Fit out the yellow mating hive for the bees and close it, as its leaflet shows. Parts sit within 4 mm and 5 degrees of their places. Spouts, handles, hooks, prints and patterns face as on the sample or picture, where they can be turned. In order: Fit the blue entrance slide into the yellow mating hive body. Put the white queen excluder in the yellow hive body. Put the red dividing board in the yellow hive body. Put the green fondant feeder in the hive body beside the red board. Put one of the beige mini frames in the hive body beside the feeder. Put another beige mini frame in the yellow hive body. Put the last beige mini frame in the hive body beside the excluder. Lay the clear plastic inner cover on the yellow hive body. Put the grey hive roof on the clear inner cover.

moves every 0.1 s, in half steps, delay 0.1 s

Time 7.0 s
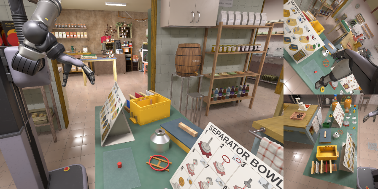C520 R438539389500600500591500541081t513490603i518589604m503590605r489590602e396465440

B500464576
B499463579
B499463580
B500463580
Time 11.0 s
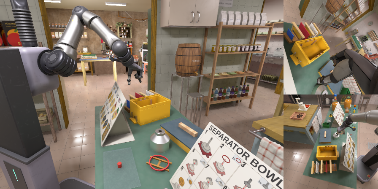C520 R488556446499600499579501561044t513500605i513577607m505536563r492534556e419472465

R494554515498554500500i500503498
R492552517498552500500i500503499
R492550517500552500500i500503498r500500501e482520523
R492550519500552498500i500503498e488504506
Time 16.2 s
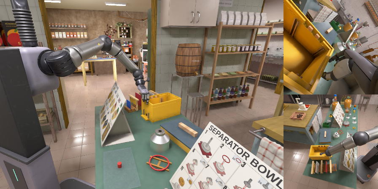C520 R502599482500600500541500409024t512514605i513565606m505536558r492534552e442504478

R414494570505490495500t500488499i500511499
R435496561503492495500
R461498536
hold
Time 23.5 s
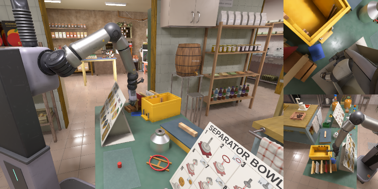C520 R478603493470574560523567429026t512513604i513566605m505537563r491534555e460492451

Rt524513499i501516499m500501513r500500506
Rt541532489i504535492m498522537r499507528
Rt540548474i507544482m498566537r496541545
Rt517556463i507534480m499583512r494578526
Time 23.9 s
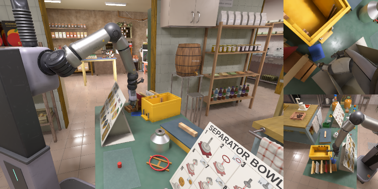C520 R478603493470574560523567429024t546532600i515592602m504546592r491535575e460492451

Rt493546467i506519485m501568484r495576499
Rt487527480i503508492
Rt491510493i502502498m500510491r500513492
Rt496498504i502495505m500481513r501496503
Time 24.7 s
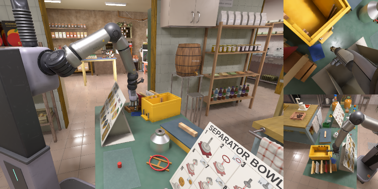C520 R478603493470574560523567429000t539574576i524602597m504544589r487553595e460492451

Rt491495501i500494503r502491469
Rt496498500i500495503m500501494
Rt499497501r500500495
R498508508498500500500t500498500m500500499r500501496e503510503
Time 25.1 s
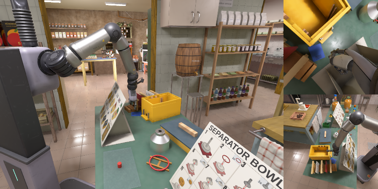C520 R478603492470574560524567429000t527567579i524594602m504534555r492531553e460492451

R495524519497502497500
R492544533493506496500
R492558545491508494500
R491564549491508494500
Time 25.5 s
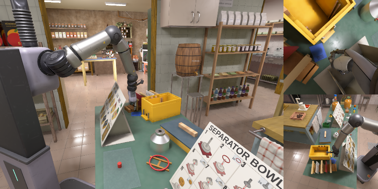C520 R478608496472576559523565427000t527566579i524592602m504534554r492532549e459495454

R489562549493508494500
R489550539495506495500
R493530523497504497500
hold
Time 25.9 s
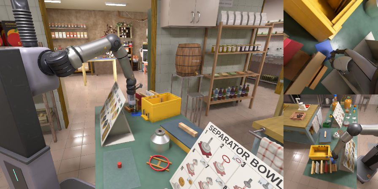C520 R477618503477579556522561424000t527566579i524592602m504534554r492532549e456504464

hold
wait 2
R498500500
R497506497
R497508497
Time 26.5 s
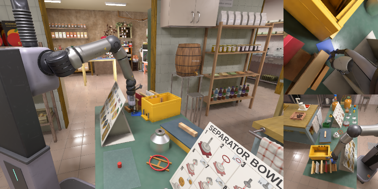C520 R477619504477580556522560423000t527566579i524592602m504534554r492532549e456506466

hold
hold
Ri500501499
hold
hold
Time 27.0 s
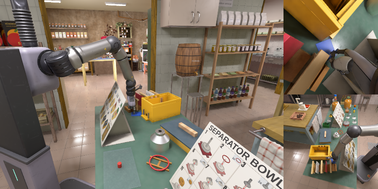C520 R476620503477580556522560423000t527566579i524592602m504534554r492532549e456506466

R495502497500500500500
R490504491498500500500
R483504484
R479504475496500499500i499501500
R482504463494498499500
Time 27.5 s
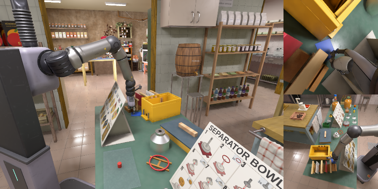C520 R476620502478580555522559423000t527566579i525591602m504534554r492532549e455506467

R486506454492498498500i499503499
R494506445490496498500
R498506440490496498500i500505498
R501504443490496498500
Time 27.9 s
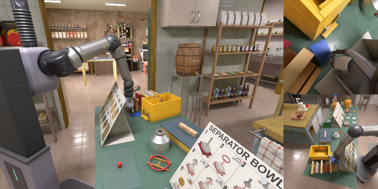C520 R474621496478583552524556421000t527566579i524589603m504534554r492532549e454504467

R501502451492496498500
R499500467i500499500
R498498481
Ri500499501
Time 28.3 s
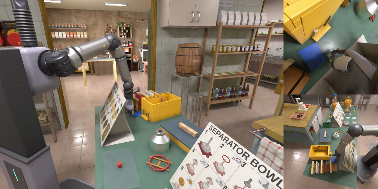C520 R474622488478585547526552419000t527566579i524594601m504534554r492532549e454503467

hold
hold
hold
R498488508495498497500
R497480520489496495500
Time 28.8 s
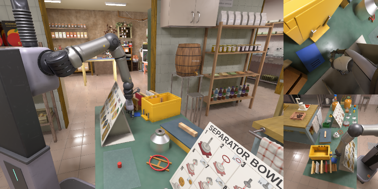C520 R474622487478585547527552419000t527566579i524593602m504534554r492532549e454503466

R498482543485496494500e468502534
R496490563483494494500e466520541
R496500571482494496500
R496506571482494496500
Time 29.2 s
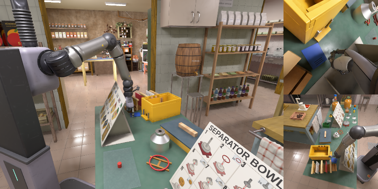C520 R474619492479589540529545416000t527566579i524593602m504534554r492532549e450503471

R496510554486496497500
R494514536
R496516518
R497516505
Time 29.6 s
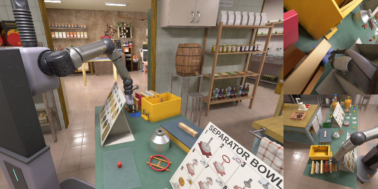C520 R474621501480592532533538413000t527566579i524593602m504534554r492532549e445509477

R490512498497500503500
R483506492496500507500
R474504488495500511500
R471502483494500515500
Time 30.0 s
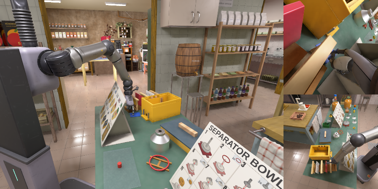C520 R473623502479593531532536413000t527566579i524593602m504534554r492532549e445511478

R475502476496500516500
R483502469497500514500
R497502460498500510500
R509504453
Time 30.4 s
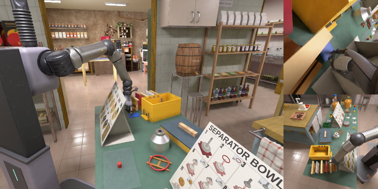C520 R469623498472592528530536412000t527566579i524593602m504534554r492532549e446511477

R518504449
R522502448i500500499
R523502446
R522502448i501501499
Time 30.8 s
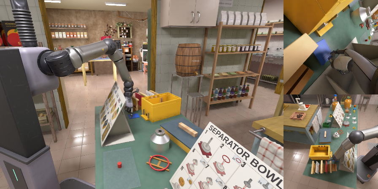C520 R471623491471592527529535411000t527566579i523591602m504534554r492532549e449509474

R521502454
R517498463
R510498474
hold
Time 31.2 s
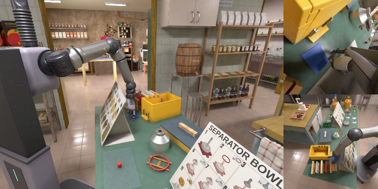C520 R475623484470591527529536411000t527566579i524592601m504534554r492532549e453508470

hold
hold
hold
R497482505502502500500
R496470516506504501500
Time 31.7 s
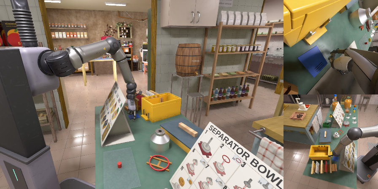C520 R476623482470591527529536411000t527566579i524592601m504534554r492532549e453508469

R492466541514508501500
R486474569522512501500e505482487
R483482592529516500500
R480488602531518501500
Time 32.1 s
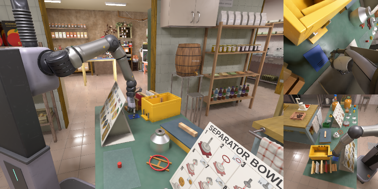C520 R475619487471589534526542413000t527566579i524592601m504534554r492532549e453505468

R482492594529516500500
R484498578525514500500
R490510553518510500500
R493520529
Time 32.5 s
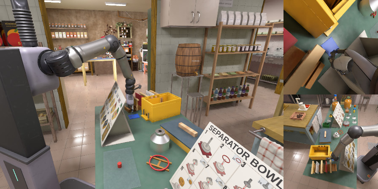C520 R473618503474583550518555418000t527566579i524592601m504534554r492532549e454505468

R498518508
R502510492
R507502479
R511500470
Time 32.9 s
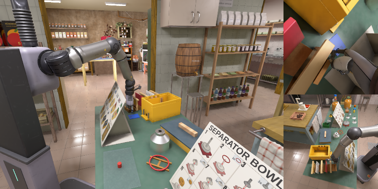C520 R473620507475580554516559421000t527566579i524592601m504534554r492532549e454508469

R516498459
R517498453i500499501
R520498447i500500501
R521500445
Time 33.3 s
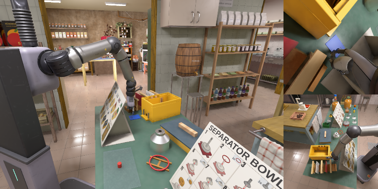C520 R475620501475580555516559421000t527566579i524592602m504534554r492532549e457507466

R521500443i500501500
R521498445
R521498443
R521498445
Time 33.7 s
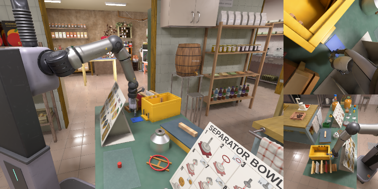C520 R479621492475580555516559421000t527566579i524592602m504534554r492532549e460506461

R520498449
R516498457
R511498472
hold
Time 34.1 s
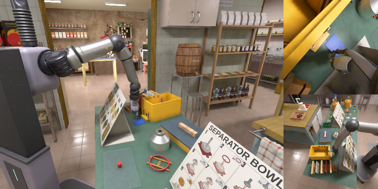C520 R482621484475580555516559421000t527566579i524592602m504534554r492532549e463505456

hold
R499500498
hold
hold
R498498500
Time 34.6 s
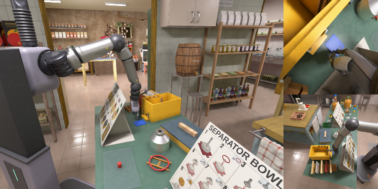C520 R483621482475580555516559421000t527566579i524592602m504534554r492532549e463504455

R499498498i500501499
R505498487498498500500i500500499
R512498474496496499500e510500482
R520498459496494499500
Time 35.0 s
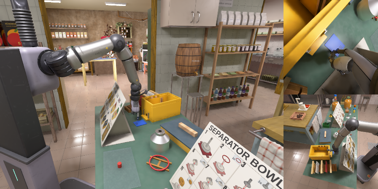C520 R484621481475580554516558420000t527566579i524592602m504534554r492532549e464504454

R524500448494492499500
R528500441494490501500
R529500439494490501500
R531500439494490501500
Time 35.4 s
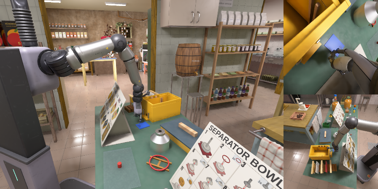C520 R488621473473582550520556419000t527566579i524592601m504534554r492532549e466505450

R531500439494490501500
R528500443494492499500
R523498452494492499500
R514498468
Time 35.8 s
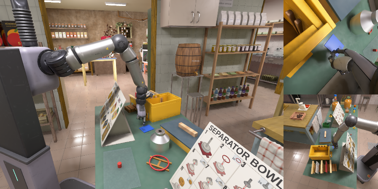C520 R493621463470584546524553419000t527566579i524592601m504534554r492532549e468505445

R506498483
hold
hold
hold
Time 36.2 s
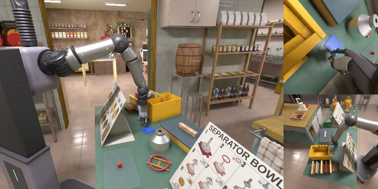C520 R494621460470584544526552419000t527566579i524592601m504534554r492532549e469505444

R492484498
R484472490
R473472465500496500500i500500501
R465482438500490498500
R465496430499488498500
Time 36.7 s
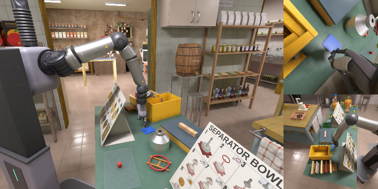C520 R492618458469584544526552419000t527566579i524592602m504534554r492532549e468502443

R469506437499490498500
R479516458
R489524477
R499520494
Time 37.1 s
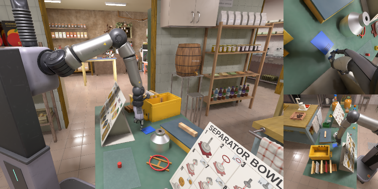C520 R488619448468585542531552420000t527566579i524592602m504534554r492532549e468499440

R507512504
R518504510500498498500
R525500514501498496500
R536500521501498494500e505514495
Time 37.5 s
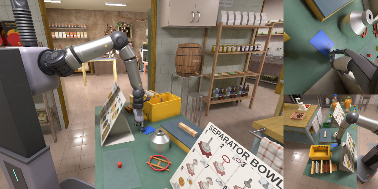C520 R488622448468585542531551420000t527566579i524592602m504534554r492532549e469502440

R546500525501498494500
R551500528502498492500
R553498529502498492500
R549498528502498492500
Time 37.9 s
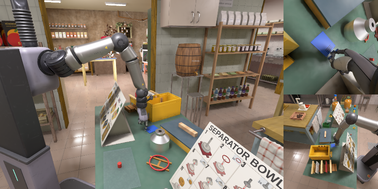C520 R495622451470586542534551421000t527566579i524592602m504534554r492532549e469504440

R542500522
R529500517501500496500
hold
hold
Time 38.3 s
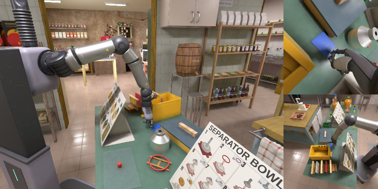C520 R503622455472586542536550421000t527566579i524592602m504534554r492532549e470507440

R500498502500500498500i500501499
Ri500500499
R498498500
hold
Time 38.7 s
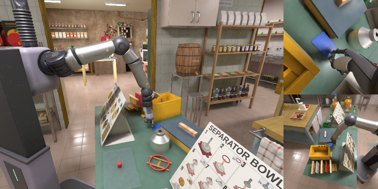C520 R504622456473586543537550422000t527566579i524592602m504534554r492532549e470507441

hold
B501499500
B502498500
B504497500
B505496500
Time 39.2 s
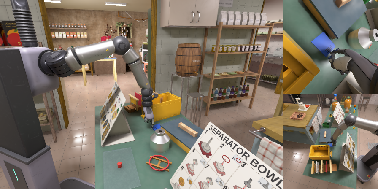C520 R504622456473586543537550422000t527566579i524592601m504534554r492532549e471507441

B506495500
B506494500
B507494500
B507494500
